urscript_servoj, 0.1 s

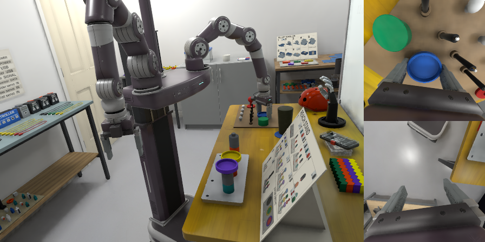R joints 66 28 11 132 -1 8 -14, 174 -444 982, 0 -1 -100, 78 62 0, 94. L joints 56 57 46 61 1 16 4, 280 510 771, 0 0 -100, -87 50 0, 79. Torso joints 804. Base. Camera 814 -874 1364, -61 70 -37, 78 61 -13
servoj([1.1519, 0.4891, 0.1980, 2.3035, -0.0136, 0.1429, -0.2388]) # right
rq_move(0) # right
servoj([0.9716, 0.9872, 0.8091, 1.0646, 0.0093, 0.2759, 0.0681]) # left
rq_move(42) # left
set_torso([0.804])
set_base([0.000, 0.000, 0.0000])

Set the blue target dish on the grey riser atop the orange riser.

servoj([1.1528, 0.4901, 0.1980, 2.3027, -0.0130, 0.1430, -0.2402]) # right
servoj([0.9706, 0.9408, 0.8202, 1.0991, 0.0076, 0.2769, 0.0707]) # left
rq_move(69) # left
set_base([0.000, 0.000, -0.0001])
